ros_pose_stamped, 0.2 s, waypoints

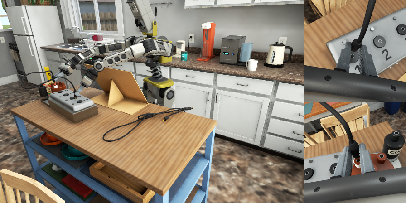R 750 -115 1081, 87 21 -44, 23 -97 0, 17. L 688 205 1061, 62 -30 -72, -43 -90 0, 17. Base. Camera 921 1332 1471, -50 -76 -41, -83 56 -3
right_pose: {position: {x: 0.7497, y: -0.1152, z: 1.0811}, orientation: {x: -0.843, y: -0.099, z: -0.525, w: 0.061}}
right_gripper: {position: 0.0167}
left_pose: {position: {x: 0.6883, y: 0.2054, z: 1.0613}, orientation: {x: 0.905, y: -0.205, z: 0.362, w: 0.083}}
left_gripper: {position: 0.0168}
base: {forward: 0.0000, left: 0.0000, turn_left: 0.000}

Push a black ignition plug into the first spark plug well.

right_pose: {position: {x: 0.7490, y: -0.1129, z: 1.0737}, orientation: {x: -0.842, y: -0.099, z: -0.526, w: 0.060}}
right_gripper: {position: 0.0001}
left_pose: {position: {x: 0.6748, y: 0.2080, z: 1.0484}, orientation: {x: 0.905, y: -0.204, z: 0.362, w: 0.085}}
left_gripper: {position: 0.0003}
base: {forward: -0.0005, left: 0.0000, turn_left: 0.000}
